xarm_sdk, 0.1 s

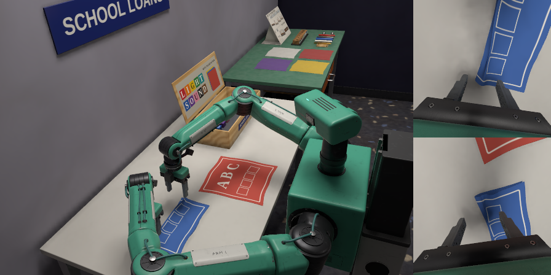R 617 7 73, 0 0 -100, -99 13 0, 70. L 618 213 57, 0 1 -100, -100 -1 0, 60. Base. Camera 8 901 961, 39 -76 -52, -91 -42 -7
right.set_servo_cartesian([617.4, 7.3, 72.7, 179.7, -0.1, -97.3])
right.set_gripper_position(543)
left.set_servo_cartesian([618.1, 212.8, 57.1, -180.0, 0.4, -89.6])
left.set_gripper_position(460)
base.move(0.0, 0.0, 0.0)

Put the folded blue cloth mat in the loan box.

right.set_servo_cartesian([612.8, 17.9, 89.5, 179.7, -0.2, -106.4])
left.set_servo_cartesian([612.7, 221.7, 70.8, -180.1, 0.4, -89.6])
base.move(-0.2, 0.2, 0.0)
